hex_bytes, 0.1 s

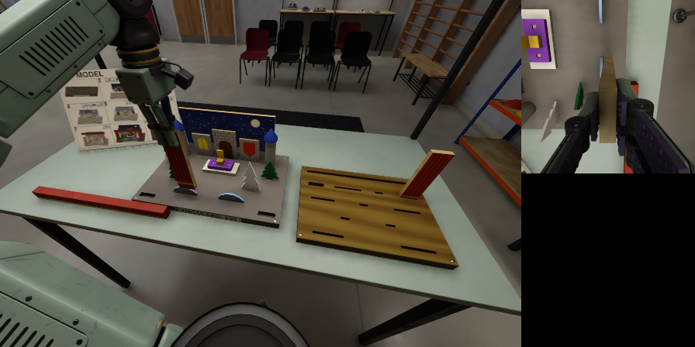R -204 249 386, 1 100 -1, -19 0 -98, 13. Base. Camera 467, 0 69 73, 100 0 0

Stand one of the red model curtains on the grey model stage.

6DC816816800800800FFF800800800
